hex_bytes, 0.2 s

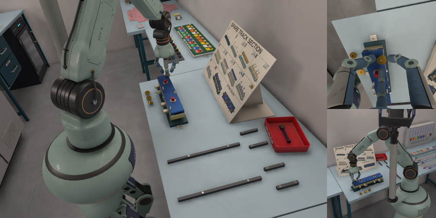R -58 575 988, 0 100 0, 89 0 -45, 32, tips 0 -24 147, 21 12 147, -21 12 146. Base. Camera 677, -8 63 77, 99 13 0

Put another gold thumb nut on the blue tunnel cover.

7CE7C674A7FE8016D2C63800800800800800800800800800800800800
